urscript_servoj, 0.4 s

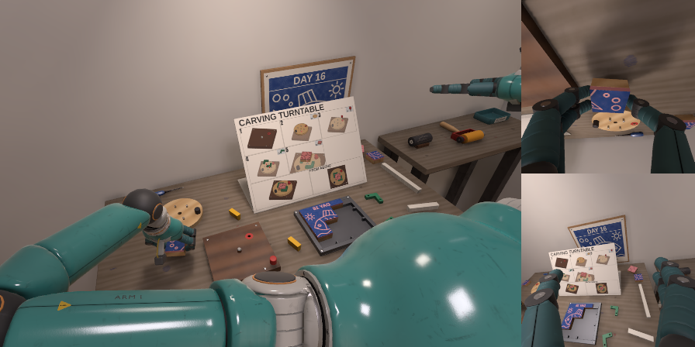R joints -3 88 105 142 -81 84 -33, 337 -323 1217, 94 15 -31, 10 -98 -17, 126, tips 0 -75 146, 12 74 147, -12 74 147. L joints 78 118 -59 129 -85 50 112, 445 368 878, 36 -13 -92, 31 95 -1, 44, tips 0 32 145, 12 -29 146, -12 -29 146. Torso joints 377. Base. Camera -111 316 1471, 76 -26 -59, -35 -94 -4
servoj([-0.0461, 1.5337, 1.8267, 2.4709, -1.4165, 1.4719, -0.5779]) # right
rq_move(0) # right
set_thumb([0.000, -0.075, 0.146]) # right
set_index([0.012, 0.074, 0.147]) # right
set_middle([-0.012, 0.074, 0.147]) # right
servoj([1.3580, 2.0509, -1.0288, 2.2572, -1.4773, 0.8718, 1.9500]) # left
rq_move(166) # left
set_thumb([0.000, 0.032, 0.145]) # left
set_index([0.012, -0.029, 0.146]) # left
set_middle([-0.012, -0.029, 0.146]) # left
set_torso([0.377])
set_base([0.000, 0.000, 0.0000])

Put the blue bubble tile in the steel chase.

servoj([-0.0466, 1.5339, 1.8257, 2.4707, -1.4173, 1.4711, -0.5780]) # right
servoj([1.4249, 1.9068, -0.8923, 2.3701, -1.4306, 0.9467, 1.9289]) # left
rq_move(197) # left
set_thumb([0.000, 0.026, 0.144]) # left
set_index([0.012, -0.023, 0.145]) # left
set_middle([-0.012, -0.025, 0.145]) # left
